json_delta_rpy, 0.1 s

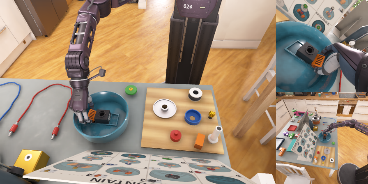R 654 -287 894, -2 7 -100, 98 20 0, 41, tips 13 13 105, 20 66 106, 5 66 105, -8 34 56, -18 33 50. Base. Camera 922 28 1433, -60 -25 -76, -32 95 -6

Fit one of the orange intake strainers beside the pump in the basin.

{"arm": {"grip": 0.31, "thumb": {"thumb_x": 0.0, "thumb_y": 2.2, "thumb_z": -0.4}, "index": {"index_x": -0.4, "index_y": -1.4, "index_z": -0.4}}}
